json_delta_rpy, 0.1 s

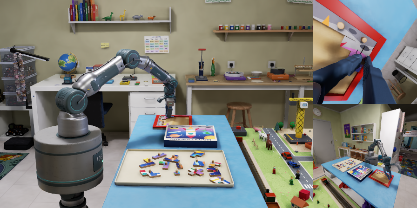R 436 632 831, -10 31 -94, -31 89 33, 10. Base. Camera 754 -1665 1475, -16 96 -24, 99 17 -1

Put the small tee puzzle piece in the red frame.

{"arm": {"position": {"x": 0.4, "y": -0.3, "z": 0.1}, "grip": 0.16}}
